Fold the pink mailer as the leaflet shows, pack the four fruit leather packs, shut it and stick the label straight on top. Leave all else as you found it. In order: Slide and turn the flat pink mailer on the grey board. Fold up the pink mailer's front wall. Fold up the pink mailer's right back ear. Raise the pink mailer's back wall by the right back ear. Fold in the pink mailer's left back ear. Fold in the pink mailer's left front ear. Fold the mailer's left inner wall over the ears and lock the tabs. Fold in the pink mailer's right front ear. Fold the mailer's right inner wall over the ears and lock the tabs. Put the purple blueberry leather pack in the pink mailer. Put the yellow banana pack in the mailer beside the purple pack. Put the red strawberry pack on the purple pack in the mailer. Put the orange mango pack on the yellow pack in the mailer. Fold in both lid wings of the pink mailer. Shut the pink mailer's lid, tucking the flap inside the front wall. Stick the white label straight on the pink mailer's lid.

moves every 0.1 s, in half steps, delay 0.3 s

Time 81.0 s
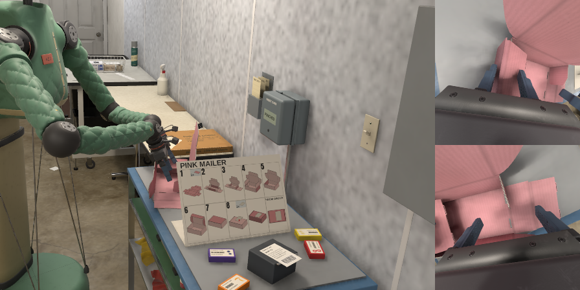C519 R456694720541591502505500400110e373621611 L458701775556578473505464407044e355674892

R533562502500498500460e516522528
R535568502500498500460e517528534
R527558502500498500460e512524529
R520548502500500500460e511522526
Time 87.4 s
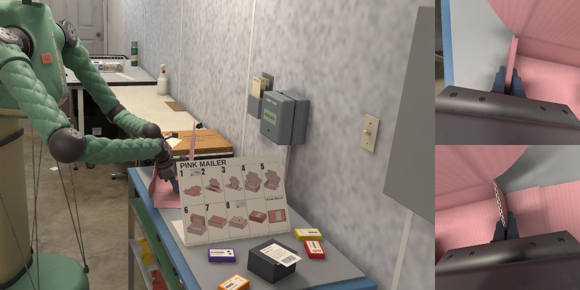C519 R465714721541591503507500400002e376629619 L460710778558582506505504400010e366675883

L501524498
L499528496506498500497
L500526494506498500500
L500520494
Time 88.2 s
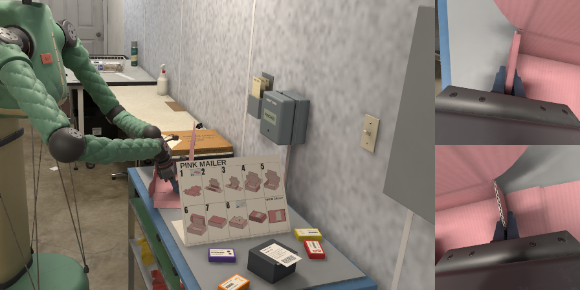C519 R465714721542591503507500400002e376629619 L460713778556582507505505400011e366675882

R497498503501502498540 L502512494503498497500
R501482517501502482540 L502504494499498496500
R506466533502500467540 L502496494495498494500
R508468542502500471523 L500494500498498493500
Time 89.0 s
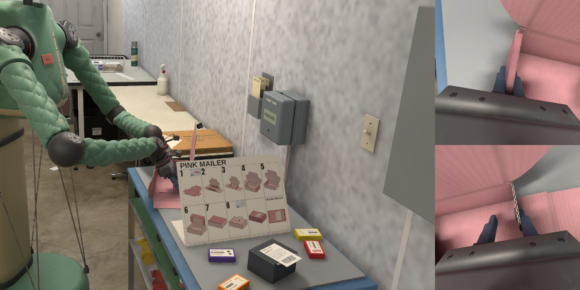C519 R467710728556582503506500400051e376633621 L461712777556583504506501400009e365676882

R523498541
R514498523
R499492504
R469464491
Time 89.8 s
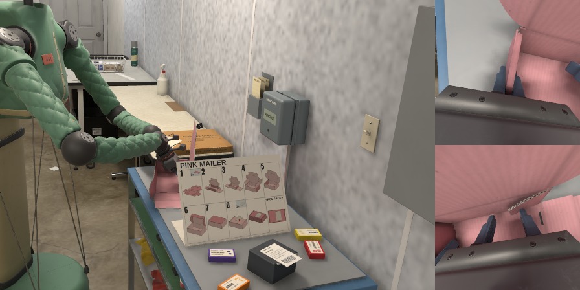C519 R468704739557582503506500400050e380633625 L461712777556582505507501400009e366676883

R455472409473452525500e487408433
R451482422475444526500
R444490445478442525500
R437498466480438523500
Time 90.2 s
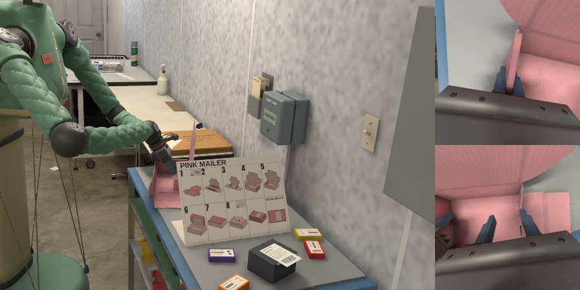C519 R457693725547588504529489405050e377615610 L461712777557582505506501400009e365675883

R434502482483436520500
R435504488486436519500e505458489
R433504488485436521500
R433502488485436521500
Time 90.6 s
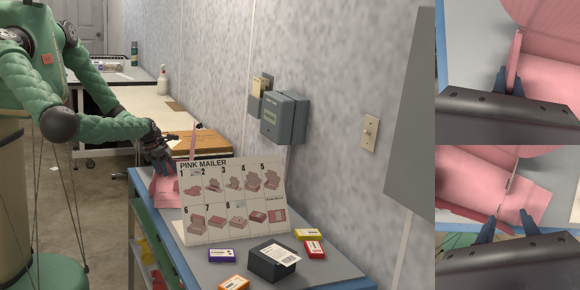C519 R445692714529595506569484429050e374603602 L461712777557582505506501400009e365675883

R433502488485436521500
R431504487485436521500
R435502488488440519500e517474507
R461502492492462512500e515480507
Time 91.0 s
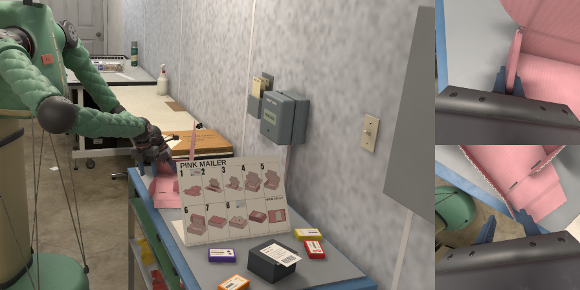C519 R431693711512599506595490471050e375595600 L461712777557582505506501400009e365676883

hold
R496498501
hold
hold
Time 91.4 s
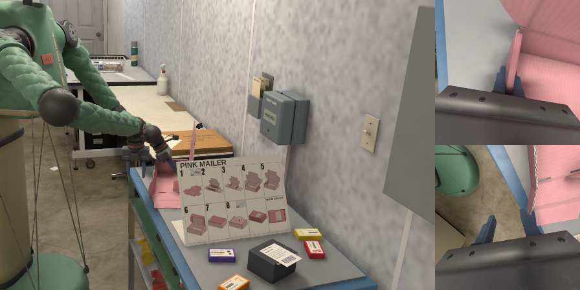C519 R421694709501600501600499506050e376591601 L461712777557582504506501400009e365675883

hold
R501528498500500500520
R501558496
R506566494
R517552491
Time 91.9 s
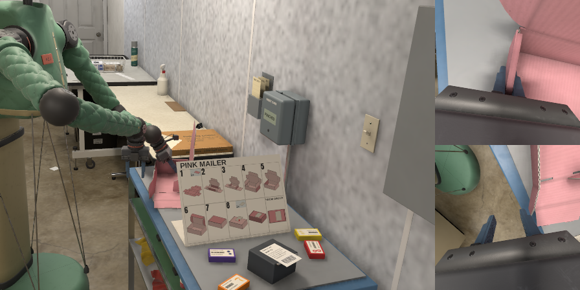C519 R421694709500600501600500506050e376592601 L461712777557582504506501400009e365675883

R537526488
R556500488e522494517
R565494501e534492527
R563494519
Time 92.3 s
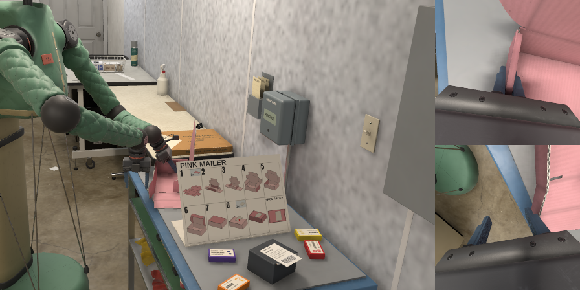C519 R424707707500600501600500506070e377598603 L461712777556582505506501400009e365675883

R553492539
R540490554
R520492565 L498498499501502496500
R502494570e543510551
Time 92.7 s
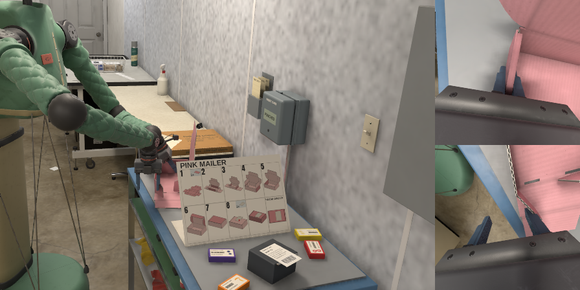C519 R436707708500600501600500506070e382596607 L461712777556583505507502400009e365676882

R481498568
R469498560
R475500534
R491498510
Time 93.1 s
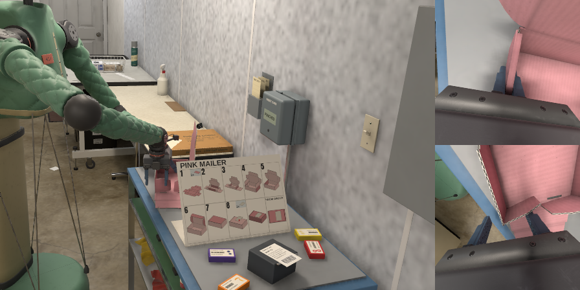C519 R441706723500600501600500506070e393599619 L461712777556582505507501400009e366676882

R496498501
hold
hold
R503498503500500500460
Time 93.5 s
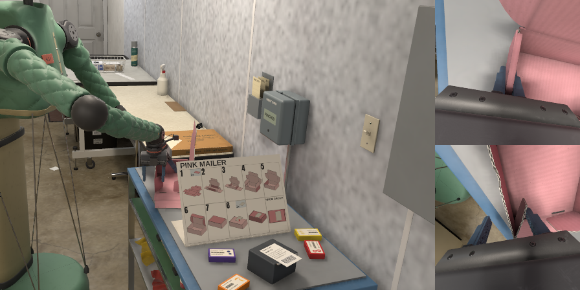C519 R437706729500600500600500506070e394600621 L461712777557582505507501400009e365676882

R510500507500500500460
R512500510500500500460 L499498502
R510500507500502500460
R505498504500500500474
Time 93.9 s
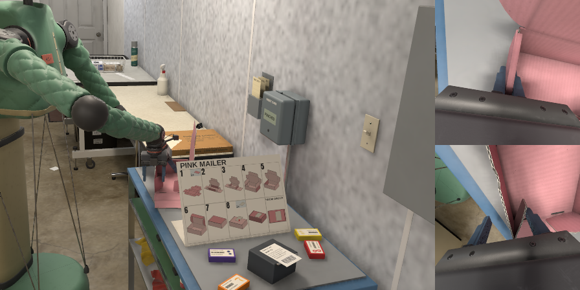C519 R438706730500600501600500506059e395601623 L461712777557582505506501400009e365676882

hold
hold
R498496499500500500528
hold
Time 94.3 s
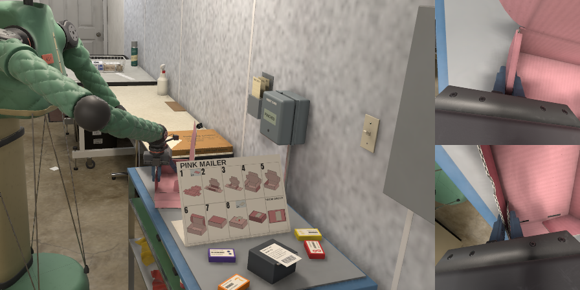C519 R440707731500600501600500506012e395601624 L461712777556582505507501400009e365676882

hold
hold
hold
hold
R500498500501500498500
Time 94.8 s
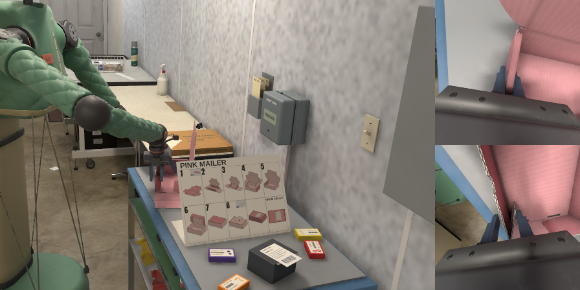C519 R440706731500600501600500506040e395601624 L461712777557582505507501400009e365676883

R510492501500500485500
R521480500501500475500
R518450495501500477500
R509428490501500484500e494464479
R504448493501500490500e498472487
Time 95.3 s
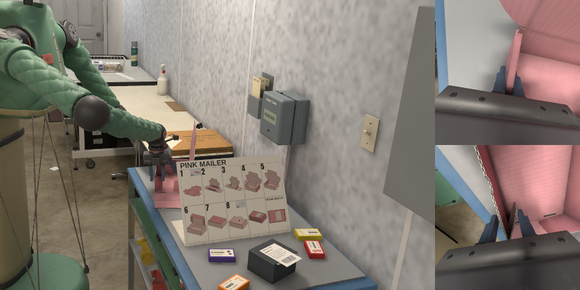C519 R443705731510600501599490506040e395600622 L461712777556582505506501400009e365676883

hold
R498498499
hold
hold
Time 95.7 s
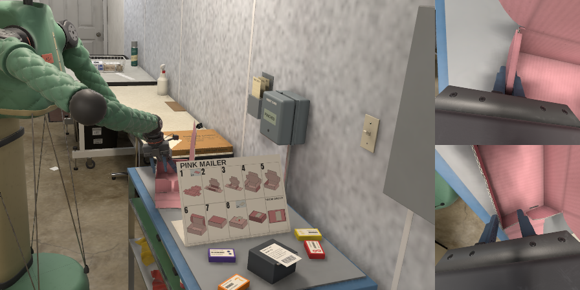C519 R444695730518598502598482506040e393595619 L461712777557582505507502400009e365676882

R502496471508524507460
R507496442517548512500
R508498427521558513500
R508496427521558513500e446510450 L498498499499500498500
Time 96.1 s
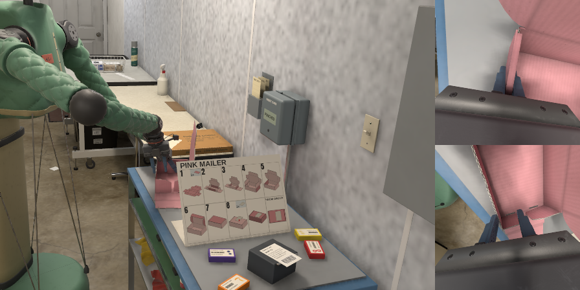C519 R445695727516599502599484499040e391595617 L461712777556583505507501400009e366676882

R511496430521558513500 L498498501490500497500
R512496435519556512500 L499498504482500497500
R513502437519556512500 L499498504486500498500
R519506437519556512500
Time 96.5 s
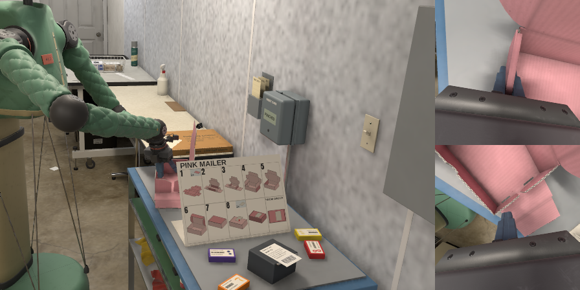C519 R447695714510599511591495460000e382597607 L461712777557582504507500400009e365676883

R524516434517556514500
R531526432512556514500e478514489
R538534432512558514500
R539534435513558512500
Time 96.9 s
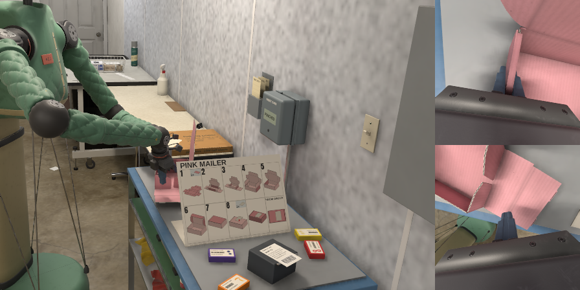C519 R452696697507597523562514423000e367601597 L460712777557582498507493400009e362676885

R536536436512558514500
R535532440513552512500
R522520463508532507500
R505504489501512502500
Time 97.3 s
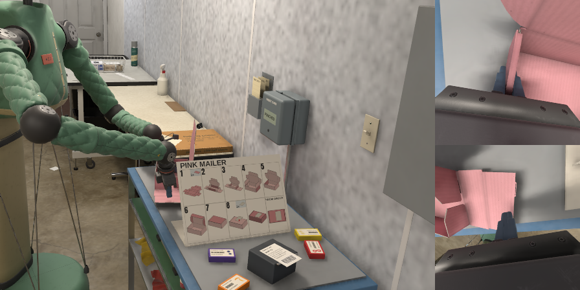C519 R460705682508595529520527406000e362605595 L461712777557582498507493400009e363675885

R499496504498502499500
Re512500508
hold
hold
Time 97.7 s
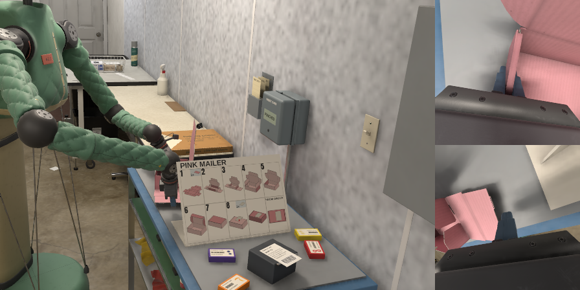C519 R463708677509595531505531405000e361607595 L461712777557582498507493400009e362675885

hold
hold
R499496504
hold
hold
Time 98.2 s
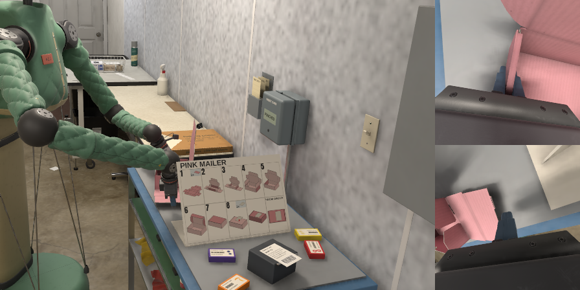C519 R463708677509595531505531405000e361606595 L461712777557582498507493400009e363675885

hold
R498520512504498501500
R497542522508498500500
R495532530
R497506530
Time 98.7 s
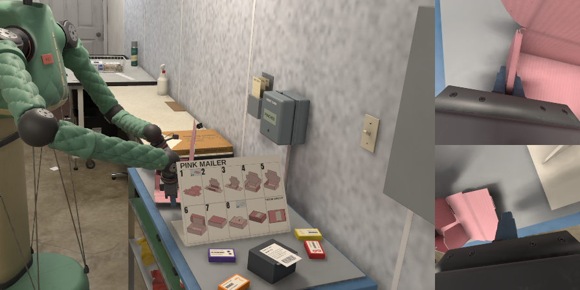C519 R464708678509594531506531405000e362608595 L461712777557582498507493400009e362675885

R499482523505500497500 L499498502
R502466515512502495500e499498498
R504450516515504492500e490494491
R505442525516506488500e485496489
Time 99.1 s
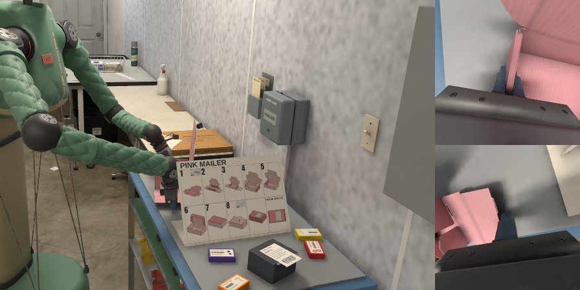C519 R463714683509593535506535406000e363611597 L461712777557582498507493400009e363675885

R505436537517506486500e490498493 L499500498509502499500
R506436548515508486500 L499500496517502499500
R508442555510508486500 L499498496513504498500
R507448561506508487500
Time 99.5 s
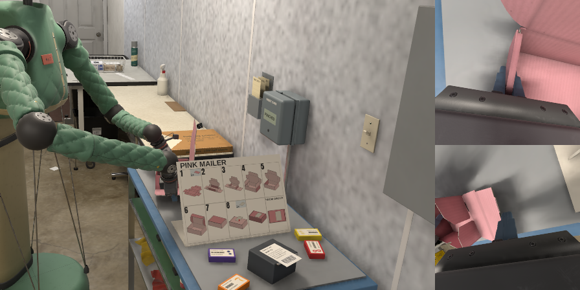C519 R464703687516588545506545411000e358608594 L461712777557582500508494400009e363676884

R502464568502508486500
R500476569501508484500
R499490546502506488500e516512515
R497496516
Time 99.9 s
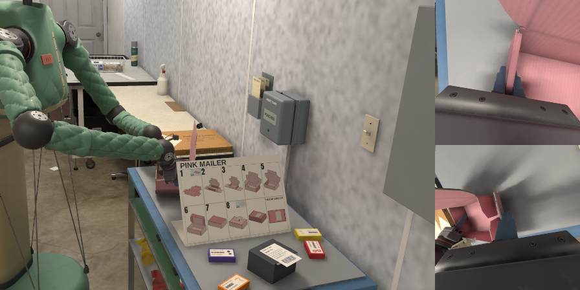C519 R466693697526583549506550413000e358608593 L461712777556582505507501400009e365676882

hold
hold
R500518513498502493540
R500534527493506488540
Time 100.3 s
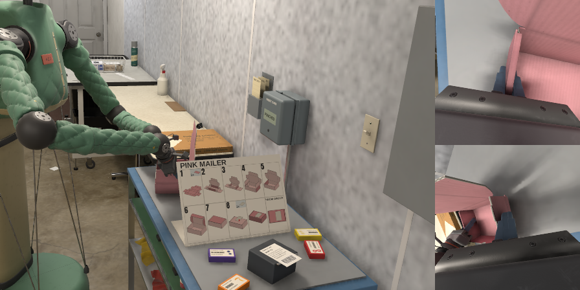C519 R466690706535580548506550413000e360609595 L461712777557582505507502400009e365676882

R497530545496508486540 L499500502501500498500
R496516555498506485530
R495512557500506487500
R493512556499506489500e515544534
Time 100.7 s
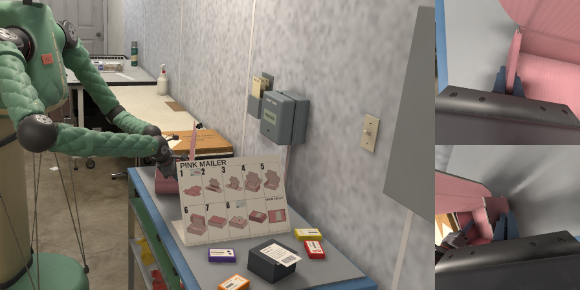C519 R466694708539580546506548412014e360612596 L461712777556582505507502400009e365676882

R492518546490504491500
R494524532479502494500
R497528518471500493500
R498526508466500494500
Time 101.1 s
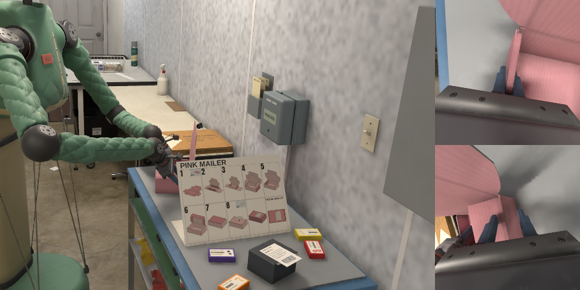C519 R466697720550576542506546411043e362624603 L461712777556583505507502400009e365675882

R498528499464502495500
R500530494464502493500
R500530487464502493500e534508533
R498526485466500494500
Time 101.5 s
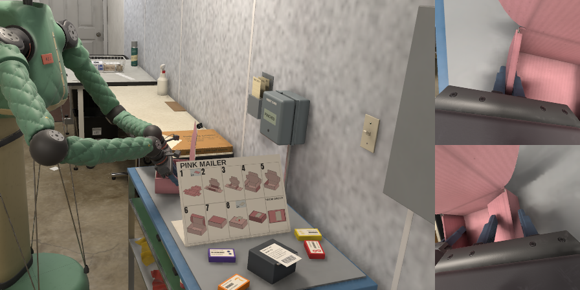C519 R465703723554580526508526404044e367628610 L461712777556583505507501400009e365676882

R499514489478500497500
hold
hold
R498498499498500499460
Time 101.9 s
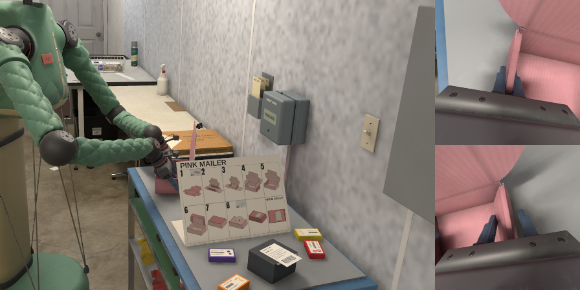C519 R465709721558581506508502400044e371630614 L461712777556583505506501400009e365676882

R498498499498500499460
R498498499500500500460
R500498500500500500460
R500498494498502499476
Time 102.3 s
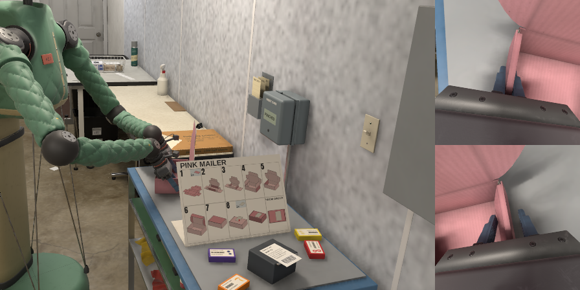C519 R465709721558582504508500400044e371630615 L461712777556583505506501400009e365676882

R499500498
R498502501
R498508501492500500500
R498512501485500500500
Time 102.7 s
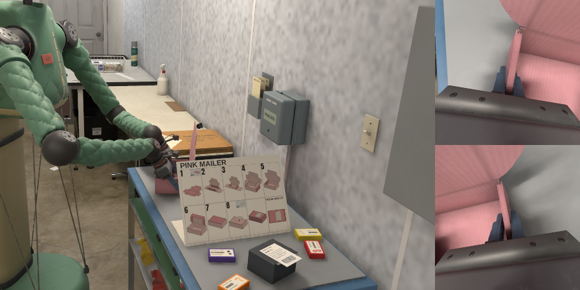C519 R466709721558582504507500400009e371630614 L461712777556583505507501400009e365676882

R498512501488500498500
hold
hold
R496518501494504498507 L501504496502500492507
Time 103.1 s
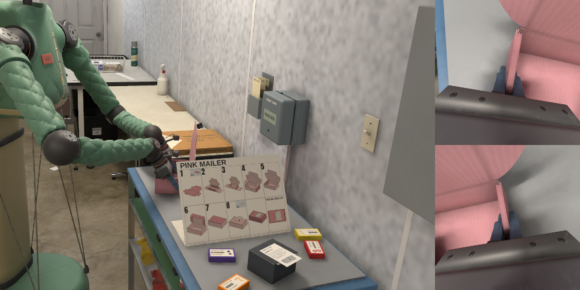C519 R466709721557582502508496400010e373629615 L461713777555584505507501400009e366676882

R498524501 L502512494
R497530503 L502514494
R497532503494502500507 L501514496
R498520506496500499507
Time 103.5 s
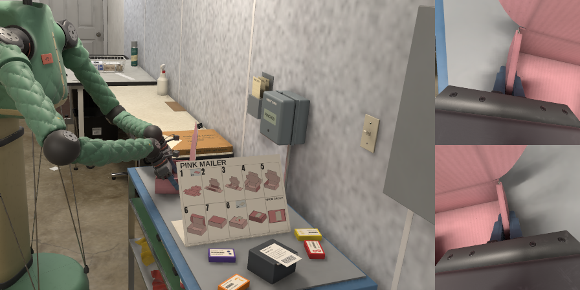C519 R466710721558582502508496400010e372630615 L461713777555583505507501400009e365676882

hold
hold
hold
hold
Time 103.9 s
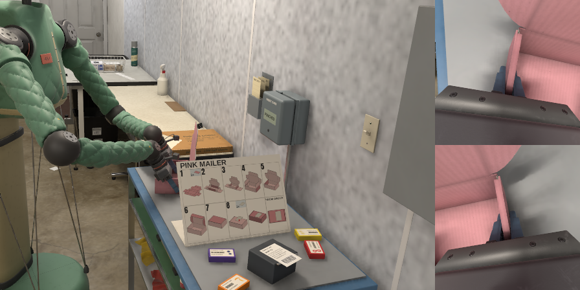C519 R465713720557582500508494400012e373631617 L461713777555583505507501400009e365676882

hold
R498512506501502496500
R498512506503502497500
R498512506503500497500
R498512506506500495500
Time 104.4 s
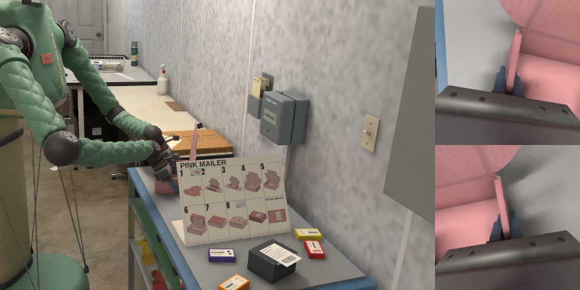C519 R465713720557582500508495400012e373631617 L461713777555583505507501400009e366676882

hold
hold
hold
hold
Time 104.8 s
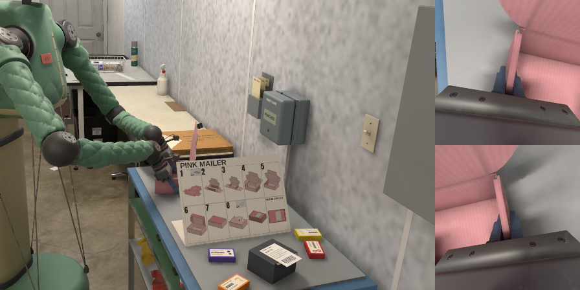C519 R465713721556583503507499400011e372632616 L461713777555583505507501400009e366676881

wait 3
R499504504499500496490e505502506
R499496504
R499494504
R499494504500500494495
R498494506500500494495
R500494506497500495495
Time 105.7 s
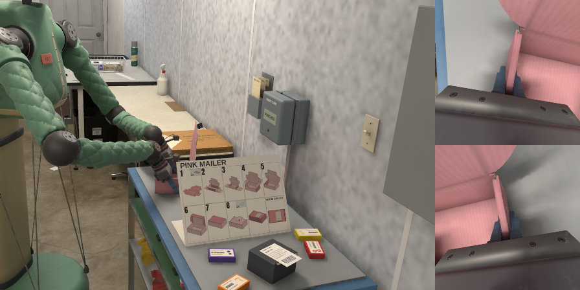C519 R465713721556583503507499400009e372631616 L461713777555583505507501400009e365676882

hold
hold
R498496506500500494500
hold
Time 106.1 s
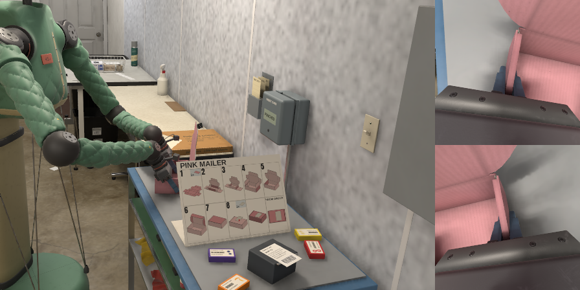C519 R465712721556583503507498400009e372631616 L461713777555583505507501400009e365676882

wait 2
R500504506499500496507
R500510506
R500512506
hold
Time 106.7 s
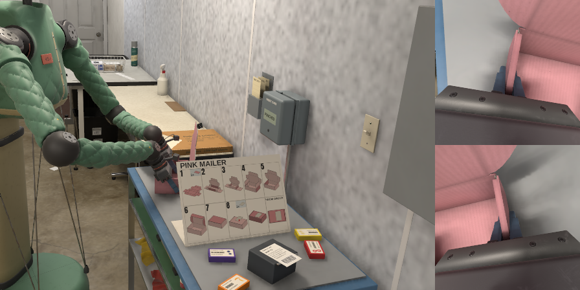C519 R465713721556583503507499400009e372631616 L461713777555583505507501400009e365676882

hold
hold
hold
R500512506500500494540 L501512496502500494540
R500512506500500494540 L501512496502500494540
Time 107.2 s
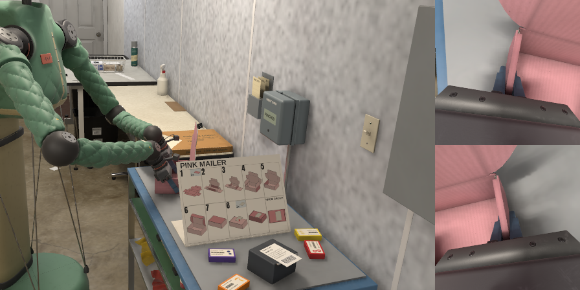C519 R465713721556583503507499400009e372631616 L461713777555583505507501400009e366676881

R500512506497500495540 L501512498502498494540
R501512504497500495540 L501512498502498494540
R501510504500502494523 L501512498502498494529
hold
hold
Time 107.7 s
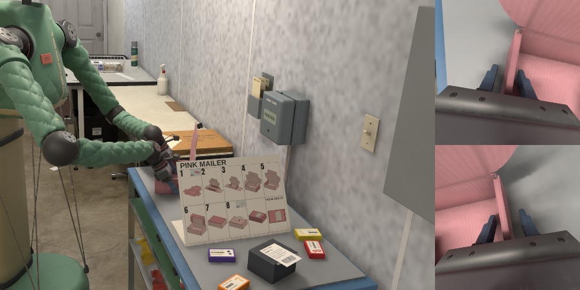C519 R465713721556583503508499400057e372631616 L461713776555583504506501400059e366676882

hold
R495492503 L496492499
R487458502e502488492 L486454498e511496499
R475428501e500474481 L471418498e515490505
R463414499e495468475 L459404498e513488504
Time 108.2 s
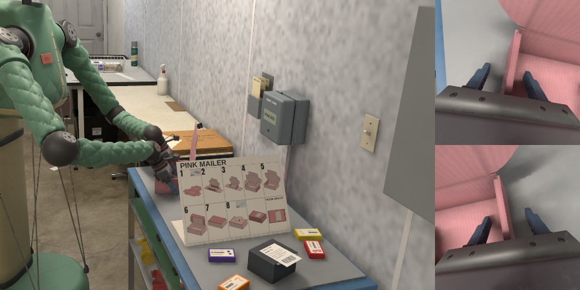C519 R465713721556583504508499400070e372631616 L461713776555583504506501400070e365676881

R449422497499500498500 L459408498
R443432489 L475406499
R440440484 L489426501
R439446479e473472465 L498466501
